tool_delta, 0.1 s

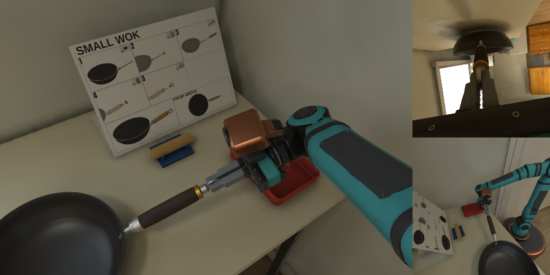R 29 510 343, -87 34 -35, 40 10 -91, 5. Camera 657, 2 74 67, 100 -3 0

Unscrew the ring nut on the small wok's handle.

R500500500500500437495
